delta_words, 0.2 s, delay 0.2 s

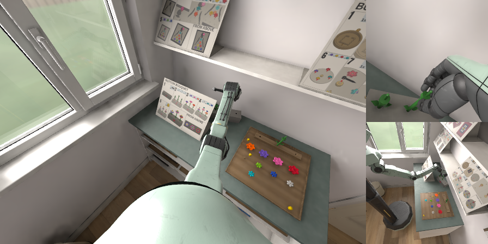R 326 639 723, 7 99 11, 59 -13 80, 17, tips 20 38 149, 28 75 150, 6 73 150, -13 48 80. Base. Camera 1618, 0 77 64, 100 0 0

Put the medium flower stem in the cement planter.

R up 7 near 1 open 15t499493500i502507500m502509500r500500501
